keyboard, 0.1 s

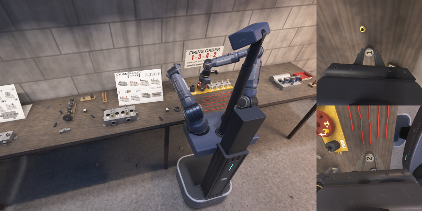R 367 845 1130, -1 100 0, 23 0 -97, 29. L 160 991 1350, 0 100 0, -3 0 100, 29. Base. Camera 1037, -1 68 73, 100 2 0

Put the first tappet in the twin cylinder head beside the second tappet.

R> x29 L> d1 r3 x28
